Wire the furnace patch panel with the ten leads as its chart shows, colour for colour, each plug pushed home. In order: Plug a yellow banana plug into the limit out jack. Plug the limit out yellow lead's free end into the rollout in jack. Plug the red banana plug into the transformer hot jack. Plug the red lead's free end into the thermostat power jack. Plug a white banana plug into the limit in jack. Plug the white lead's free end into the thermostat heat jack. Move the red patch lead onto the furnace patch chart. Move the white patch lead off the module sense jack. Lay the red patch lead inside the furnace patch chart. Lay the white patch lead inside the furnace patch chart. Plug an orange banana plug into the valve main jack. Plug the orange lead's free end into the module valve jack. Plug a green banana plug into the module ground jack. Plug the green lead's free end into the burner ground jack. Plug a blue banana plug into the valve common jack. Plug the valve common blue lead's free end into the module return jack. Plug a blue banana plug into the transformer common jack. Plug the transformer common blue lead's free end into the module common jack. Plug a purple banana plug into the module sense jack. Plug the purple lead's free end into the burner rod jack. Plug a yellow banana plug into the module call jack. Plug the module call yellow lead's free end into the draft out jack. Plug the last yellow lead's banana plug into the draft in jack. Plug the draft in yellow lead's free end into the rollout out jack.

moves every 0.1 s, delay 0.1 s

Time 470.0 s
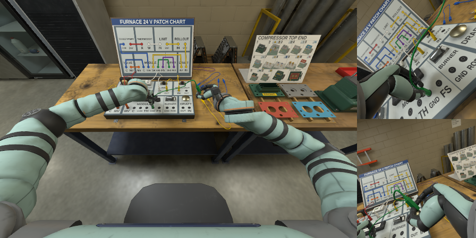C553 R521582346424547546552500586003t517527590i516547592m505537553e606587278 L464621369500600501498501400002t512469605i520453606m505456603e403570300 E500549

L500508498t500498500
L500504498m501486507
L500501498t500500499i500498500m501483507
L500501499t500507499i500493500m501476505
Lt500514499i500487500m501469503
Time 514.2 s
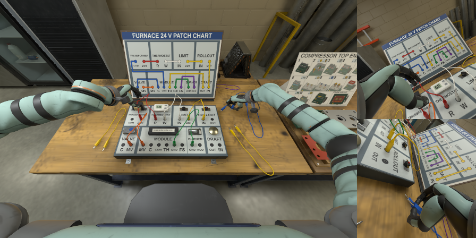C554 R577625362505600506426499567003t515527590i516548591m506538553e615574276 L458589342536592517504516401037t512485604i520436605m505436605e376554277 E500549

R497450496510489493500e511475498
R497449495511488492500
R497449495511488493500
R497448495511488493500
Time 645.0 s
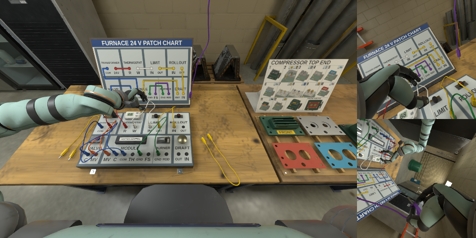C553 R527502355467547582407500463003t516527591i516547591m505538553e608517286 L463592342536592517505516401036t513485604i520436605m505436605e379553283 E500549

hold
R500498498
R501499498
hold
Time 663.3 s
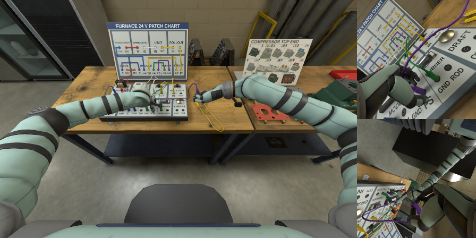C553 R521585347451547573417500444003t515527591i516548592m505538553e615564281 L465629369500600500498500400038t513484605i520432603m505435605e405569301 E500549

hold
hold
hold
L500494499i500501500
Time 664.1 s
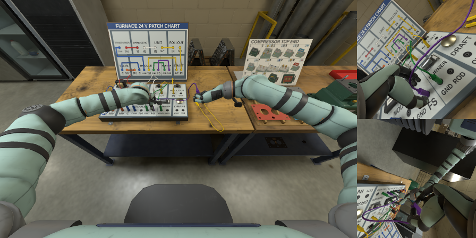C553 R521585347451547573417500444003t515527591i516548592m505538553e615564281 L465623368501600500498500400036t513485604i520436605m505436605e404567301 E500549

L507459497499504497500
L511456496498505496500
L515455495497506494500
L518453494497508492500
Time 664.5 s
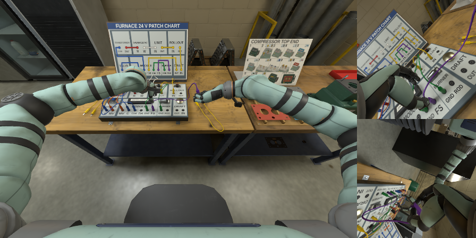C553 R521585347451547573417500444003t515527591i516548592m505538553e615564281 L469605367506600498492498400042t513488604i520433605m505433605e403557302 E500549

L519453494497509492500
L519453494497508492500
L520454494497508492500
L522458493497509491500
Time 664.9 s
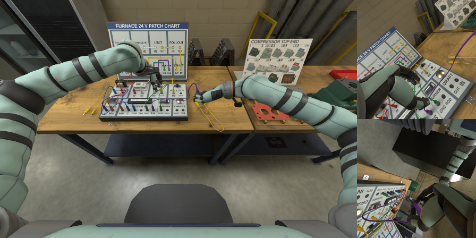C553 R521585347451547573417500444003t515527591i516548592m505538553e615564281 L478584365518598492479496402042t513488604i520433605m505433605e403548304 E500549

L526464492497509491500
L532475491497510490500
L538486489497511489500
L543495488496512488500
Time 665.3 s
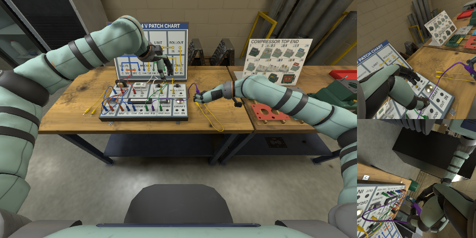C553 R521585347451547573417500444003t515527591i516548592m505538553e615564281 L492571361529594483464495407042t513488604i520433605m505433605e408544306 E500549

L545499487496512488500
L542501487497510489500
L536501489498509491500
L524501492498507493500
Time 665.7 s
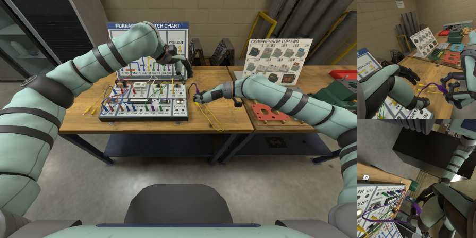C553 R521585347451547573417500444003t515527591i516548592m505538553e615563281 L511571355540587472448497415042t513488604i520433605m505433605e418549310 E500549

L514500494499504496500
L506499497500501498500
hold
hold
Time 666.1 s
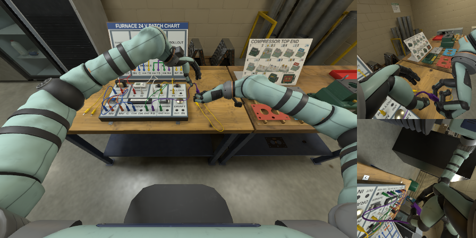C553 R521585347451547573417500444003t515527591i516548592m505538553e615563281 L517571353543584468443498418042t513488604i520433605m505433605e423552311 E500549

hold
hold
L502504495501501501500t500499500
L505511491t500494500i500502500m500502500
L506515488501501501500t500497500
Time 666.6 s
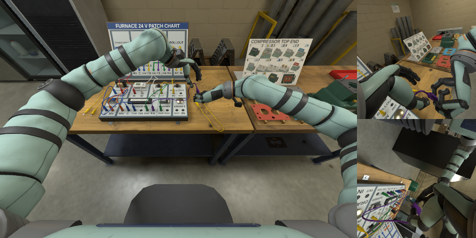C553 R521585347451547573417500444003t515527591i516548592m505538553e615564281 L518573352542585469443498418041t513487604i520433605m505433605e423553311 E500549

L506517488502501502500t500495500i500505500m500505500
L505513491i500505500m500505500
L503507494t500499500i500501500m500501500
L501503496t501494499i500503499m500503499
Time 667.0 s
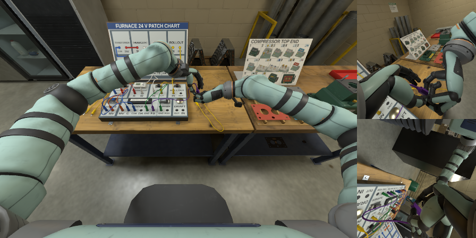C553 R521585347451547573417500444003t515527591i516548592m505538552e615564281 L521580348541586470442499419031t511481604i520438605m505438605e423556311 E500549

Lt501500500i500502500m500502500
Lt502497500m500503500
Lt501501501i500500501m500501501
Lt501498501i500504500m500504500
Lt501497501i500505500m500505500
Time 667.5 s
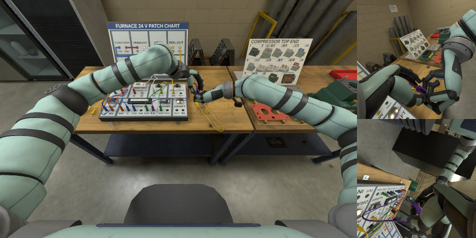C553 R521585347451547573417500444003t515527591i516548592m505538552e615564281 L521580348541586470442499419026t511478604i520440605m505440605e423557311 E500549

Lt501496500i500506500m500505500
Lt501495500i500505500m500505500
Lt501495500i500505500m500505500
Lt501496500i500505500m500505500
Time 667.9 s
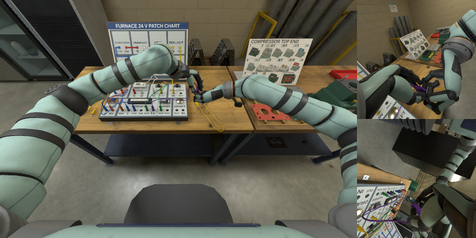C553 R521585347451547573417500444003t515527591i516547592m505538552e615564281 L521580348541586470442499419015t512474605i520446605m505447605e423557311 E500549

Lt501500500i500505500m500505500
Li500505500m500505500
Li500506500m500505500
Li500506500m500505500
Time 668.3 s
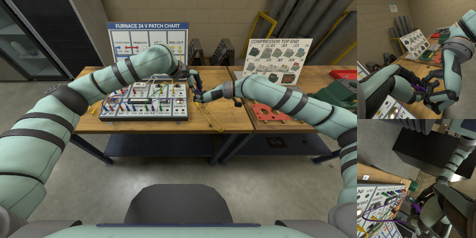C553 R521585347451547573417500444003t515527591i516547592m505538552e615564281 L521580348541586470442499419009t513474605i520452606m505452606e423557311 E500549

Lt500497499i500503499m500501499
Lt501490497i499503498m500503498
Lt501484495i498504497m500505496
Lt502484495i498505497m500506497
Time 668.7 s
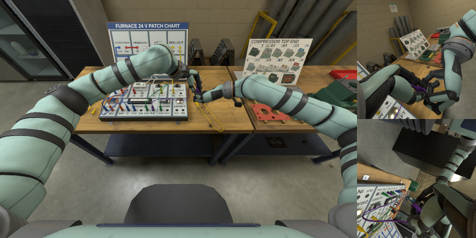C553 R521585347451547573417500444003t515527591i516547592m505538552e615564281 L521580348541586470442499419007t513473604i520454605m505454605e423557311 E500549

Lt501486496i499506498
hold
Lt501489497i499505498
hold
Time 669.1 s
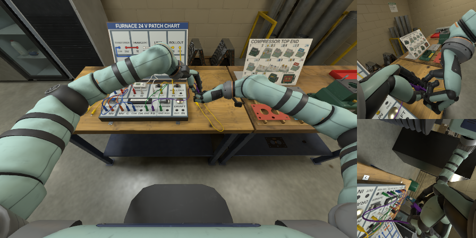C553 R521585347451547573417500444003t515527591i516547592m505538552e615564281 L521580348541586470442499419006t513472604i520454605m506453605e423557311 E500549

Rt501506497i500495498 Lm499506497
Rt500502499i500498499
Rt500499500i500501500
Rt500499500
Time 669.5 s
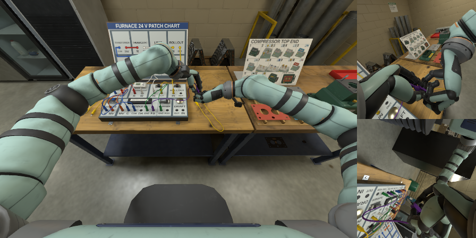C553 R521585347451547573417500444004t515526591i515548592m505538552e615564281 L521580348541586470442499419006t513472604i520454605m505453605e423557311 E500549

Rt500498500i500502500
Rt500498500i500503500
Rt500495500i500508500m500500502
Rt499491500i499510499m500499505
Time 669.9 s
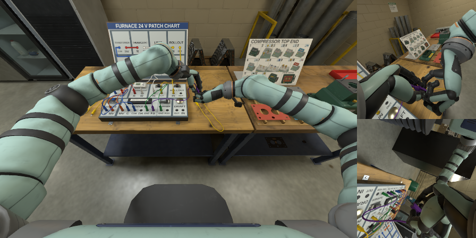C553 R521585347451547573417500444008t515524591i516551592m505538553e615564281 L521580348541586470442499419006t513472604i520454605m505453605e423557311 E500549

Rt499494500m500498506
Rt500498499m500499506
R499498498t500501499i499502500m500500505
R502496495
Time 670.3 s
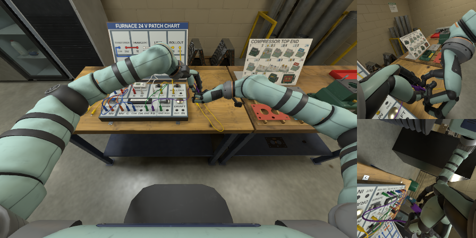C553 R521585347451547573417500444018t514518591i515560591m505536559e615564281 L521580348541586470442499419006t513472604i520454605m505453605e423557311 E500549

R505493490t500501500
R510492486499501499500m500500501
R513492484498502498500t499497500i499503500
R513497488495504497500t498492500i499509500 L497500500501499501500
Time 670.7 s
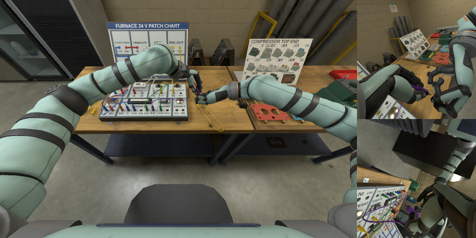C553 R524583343452548573416500445017t514519591i514560591m505536562e618561278 L521580348541586470442499419006t513472604i520454605m505453605e423557310 E500549

R511503494492506495500t499488504i499512504 L493502503502497503500
R506507501489506493500 L488505508503494505500
R503510506487506492500t500494503 L483508512504491506500
R501509507486505492500 L479511515506489508500
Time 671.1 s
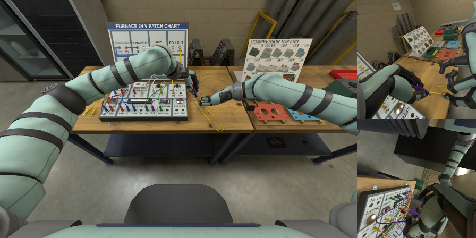C553 R529586341463562569412500453034t513508594i513572595m505536562e621554276 L517583351538589476448499415006t513472604i520454605m505453605e422556311 E500549

R501507506484504492500 L476512516507488510500
R501506505484504492500e486487518 L476513516507487510500t500488496
R500504505484504492500 L477513516506486510500t501486495m499507496
R500504505483503492500 L477513517506487510500t501485495i499506498
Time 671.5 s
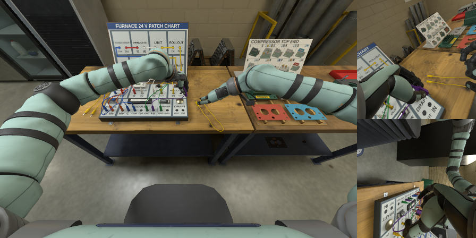C553 R530590344475580554409499459036t513506594i513572595m505536562e616549283 L507590359528596491465501406006t513472604i520454605m505453605e419555310 E500549

R499504505483503492500 L476514517507487510500t501484494m499508496
R499504505483503492500 L476514517507487510500i499507497
R500503504483502492500 L477513516507487510500
R500503504484502493500 L477513511506488510500
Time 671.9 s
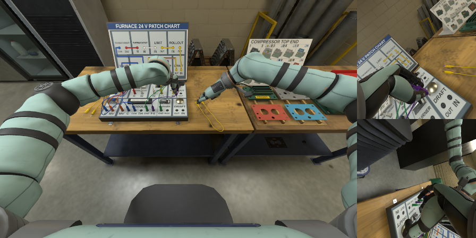C553 R531594346487594531407499463036t513506594i513572595m505536562e609546291 L496596368514599505484507402005t513471604i520454605m504453605e419555310 E500549

R500503504484503493500 L476514504505490508500
R500503503485502493500 L477515495504492506500
R499502503487502494500 L480516488503495504500t502489496i498506498m501506497
R499501502491502496500 L484520485
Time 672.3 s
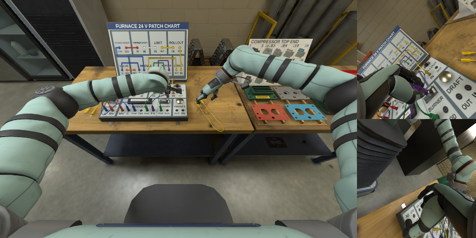C553 R532596347497600507406499466036t513506594i513572595m505536562e600544298 L486603370502599513497513401003t511470603i521454605m504454605e417557309 E500549

R499500500495501498500 L489522487500499501500
L495523491e497511497
L498521495e501510498
L500514498e502508499
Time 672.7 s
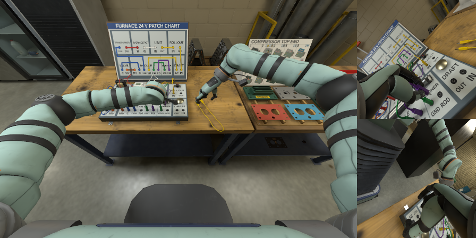C553 R532596348499600500406500467036t513506594i513572595m505536562e597544300 L482614365500599514498514401003t512470603i521454605m506454605e413562306 E500549

L500508499t503488496i497508497m499508496
L499504499
Lt503487496
L500498498t502486495
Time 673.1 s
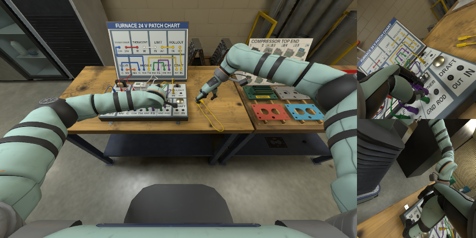C553 R532596348499600500406500467036t513506594i513572595m505536562e597544300 L482618365500599514498514401003t512470604i520454605m505454605e413564306 E500549

R500499499
L502498499
L508501500
L513504501499500500500
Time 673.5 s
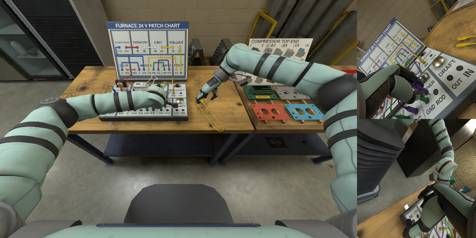C553 R532596348499600500406500467036t513506594i513572595m505536562e597544300 L483618365500599514498514401003t512470604i520454605m505454605e414565306 E500549

L507506503
L500507504
L497506503
L497505503
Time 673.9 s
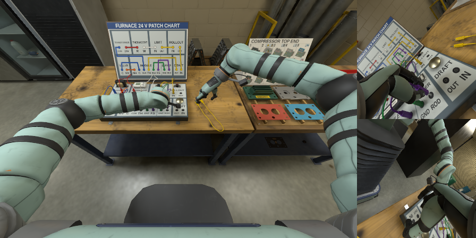C553 R532596348499600500406500467036t513506594i513572595m505536562e596544300 L485621367500599513498513401003t512470604i520454605m505454605e417566306 E500549

L497504502
L498503501
L499504500
L500505498
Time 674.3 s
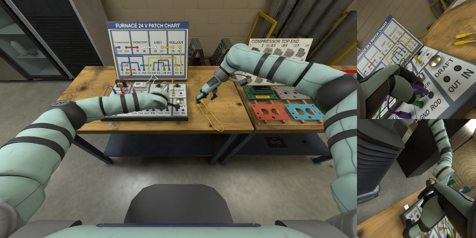C553 R532596348499600500406500467036t513506594i513572595m505536562e597544300 L484623368500599513498513401003t512470604i520454605m505454605e418568306 E500549

hold
hold
L500501499
hold
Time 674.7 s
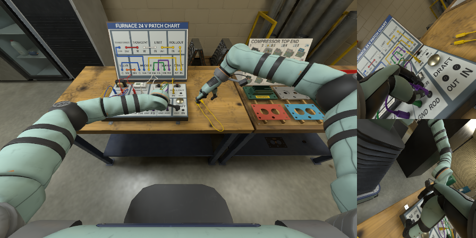C553 R532596348499600500406500467036t513506594i513572595m505536562e596544300 L485624368500599513498513401003t512470604i520454605m505454605e418569306 E500549

hold
L500501498
L500502498
L499503499
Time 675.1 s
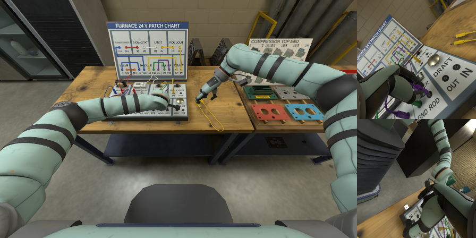C553 R532596348499600500406500467036t513506594i513572595m505536562e596544301 L485625368500599513498513401003t512470604i520454605m505454605e418569306 E500549

L499502499
hold
hold
hold
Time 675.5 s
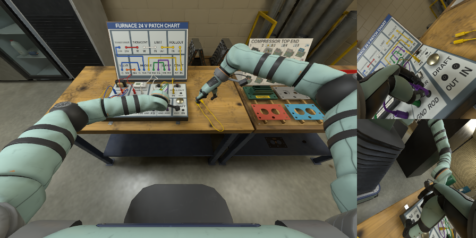C553 R532596348499600500406500467036t513506594i513572595m505536562e596544300 L484625368500599513498513401003t512470604i520454605m505454605e418569306 E500549

hold
L500500499
L500502499
L500505499
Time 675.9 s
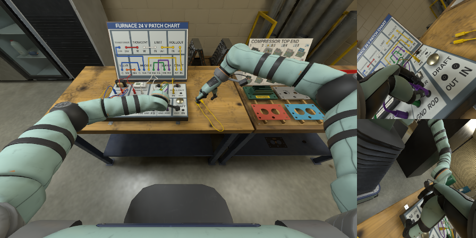C553 R532596348499600500406500467036t513506594i513572595m505536562e596544300 L485626368500599513498513401003t512470604i520454605m505454605e418569306 E500549

L500508498
L499510498
L499512499
hold
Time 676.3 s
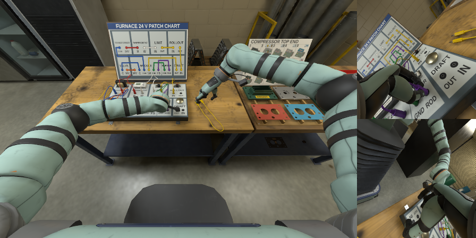C553 R532596348499600501406500467036t513506594i513572595m505536562e596544301 L484628369500599513498513401003t512469603i520454605m505454605e418570306 E500549

L500507499
hold
hold
L500505499
L500503499m500507497
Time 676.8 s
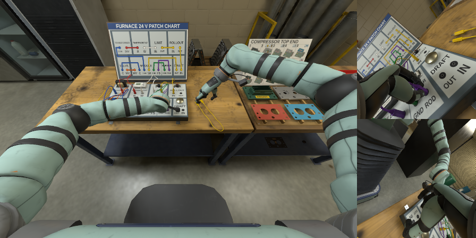C553 R532596348499600501406500467036t513506594i513572595m505536562e596545301 L485628369500599514498514401003t512469603i520454605m505454605e419571306 E500549

Lt502493498i499502499m500501499
L500503499t501506500i500492500m501490500
Lt501515501i501485500m501483501
Lt501516501i501484500m501482501
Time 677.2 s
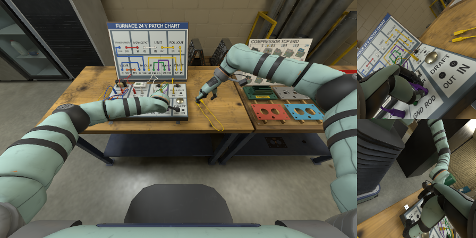C553 R532596348499600500406500467036t513506594i513572595m505536562e596544301 L485628368500599513498513401009t513471603i520450605m505450604e419571306 E500549

Li499488500
Lt500505500i499495500m500496500
hold
hold
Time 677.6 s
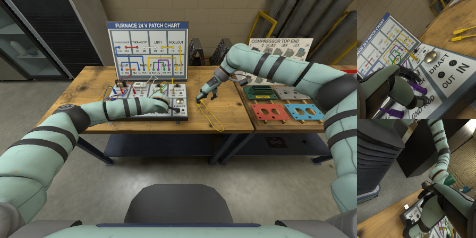C553 R532596348499600500406500467036t513506594i513572595m505536562e596544300 L485629368500599513498513401036t513485604i520436605m506435605e419571305 E500549

hold
hold
L499495499
L499489498e499492502
L500481497
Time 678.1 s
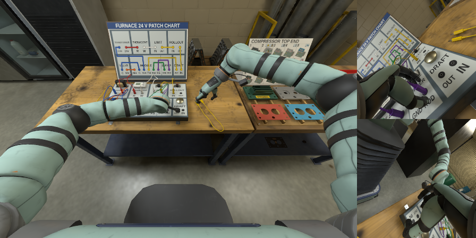C553 R532596348499600500406500467036t513506594i513572595m505536562e596544300 L485628368500599513498513401037t513485604i520436605m506436605e418571305 E500549

R499499498500500499500 L500473497
L498466496500500499500
R500498499e498507501 L495463494500500498500
L490464490500500496500
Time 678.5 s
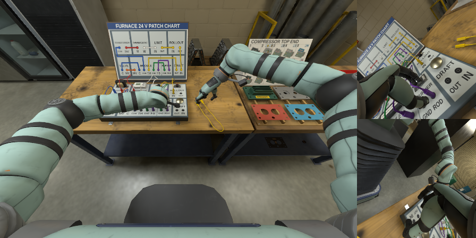C553 R532596348500600500406500467036t513506594i513572595m505536562e596544300 L484618367501599513498513401036t513485604i520436605m506436605e416565306 E500549

L484467485500500494500
L476472479501499491500
L470476473501499489500e457487477
R499499499 L467479470501500487500
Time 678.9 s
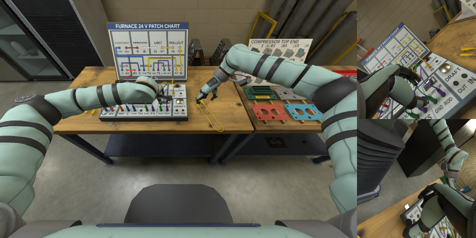C553 R532596348500600500406500467036t513506594i513572595m505536562e596546300 L477604361510598514500515401036t513485604i520436605m506436605e403559302 E500549

L466482469501500487500
L468484471501500488500
L473487475501500489500
L481491482500500492500
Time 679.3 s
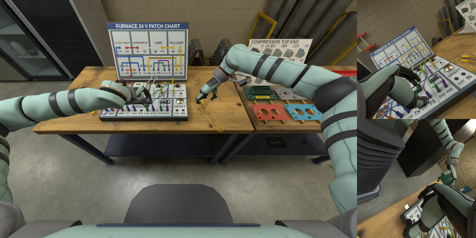C553 R532597348500600500406500467036t513506594i513572595m505536562e597546301 L464595349529594517503517401036t513485604i520436605m506436605e384553287 E500549

L489494489500500496500
L496496495
L499498498499500499500
L500499499
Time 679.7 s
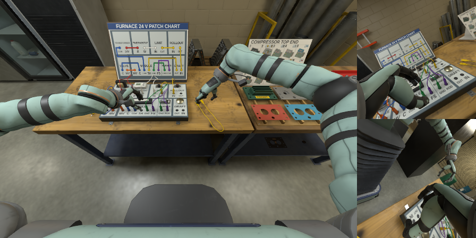C553 R532597348500600500406500467036t513506594i513572595m505536562e596546301 L458593344536592517504517402036t513485604i520436605m506436605e377551279 E500549

R501498499
hold
B507499500
B519498500
